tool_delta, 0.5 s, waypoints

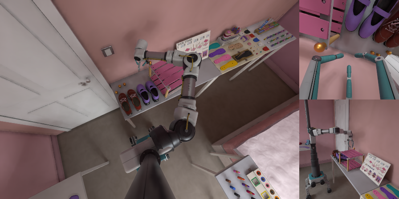R -92 921 691, -12 98 17, -95 -6 -32, 43, tips 0 -28 199, 24 14 200, -25 14 199. Base. Camera 1169, 0 93 36, 100 0 0

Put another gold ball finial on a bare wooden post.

R540661645497482538501t500500500i500500500m500501500 B500500500
